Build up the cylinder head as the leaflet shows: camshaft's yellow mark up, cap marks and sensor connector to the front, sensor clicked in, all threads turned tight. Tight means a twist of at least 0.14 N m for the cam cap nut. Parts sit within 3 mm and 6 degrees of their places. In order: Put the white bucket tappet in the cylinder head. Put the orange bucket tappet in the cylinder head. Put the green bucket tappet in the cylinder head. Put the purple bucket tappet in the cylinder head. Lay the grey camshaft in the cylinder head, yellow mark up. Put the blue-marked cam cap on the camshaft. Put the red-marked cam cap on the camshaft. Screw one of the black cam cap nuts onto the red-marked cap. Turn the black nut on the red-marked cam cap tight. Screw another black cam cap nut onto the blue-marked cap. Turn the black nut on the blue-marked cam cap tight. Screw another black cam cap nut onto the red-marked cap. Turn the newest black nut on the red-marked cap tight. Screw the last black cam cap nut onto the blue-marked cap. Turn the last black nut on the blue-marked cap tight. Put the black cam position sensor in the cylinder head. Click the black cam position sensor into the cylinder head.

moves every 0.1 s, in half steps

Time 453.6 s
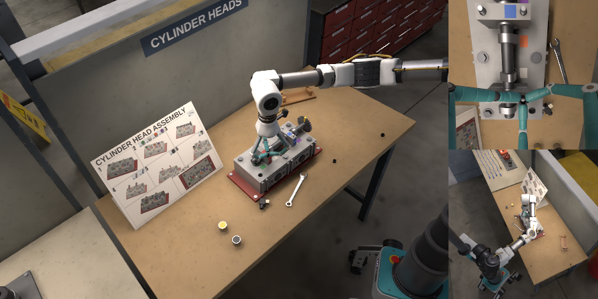C549 R509754455500600500507500400008t500489667i509505667m491505667e593690485

R502498496502644499500
R501498497500636500500
R502498496501594502500
R502498496501548502500t500507496
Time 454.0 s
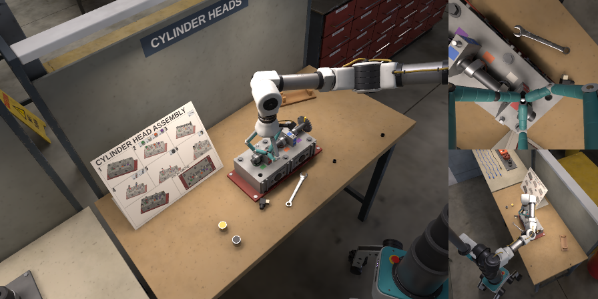C549 R509754455500600500434500425008t500489667i509505667m490505667e594693484

hold
R502496496500504500500
hold
hold
R502496496500498500500t500505497i493496496m508496496
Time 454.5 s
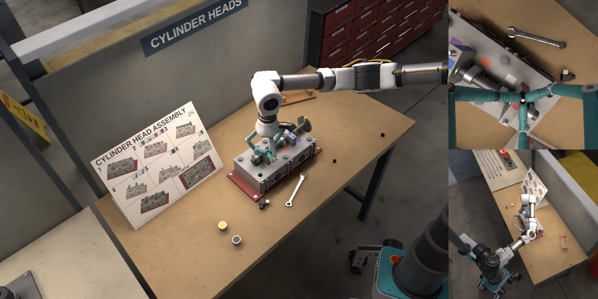C549 R509754455500600500429500429008t500489667i509505667m490505667e594693484

R502494496500494500500t500502499i498499499m503499499
R501494497500480500500t500499500i501500500m499500500
R501494497500460500500t500499500i501501500m499501500
R501496497500424500500t500498500i502501500m499501500
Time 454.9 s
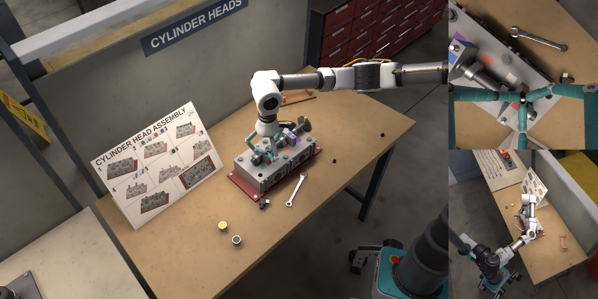C549 R509754455500600499437500422011t500488667i510506667m489505667e594692484

R502496499503392501500t500498500i502501500m498501500
R502498499503370501500t500496500i504502500m497502500
R502498499500362500500t500496500m497502500
R501498497500360500500i503501500
